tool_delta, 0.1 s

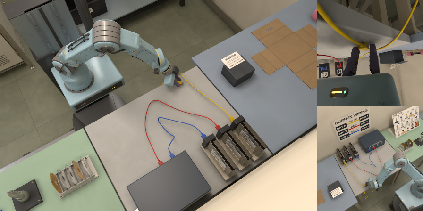R 68 1103 707, 57 81 -12, 19 1 98, 25. Base. Camera 1981, -3 89 45, 100 3 0

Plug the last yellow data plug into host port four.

R500497500500500500498 B500500500
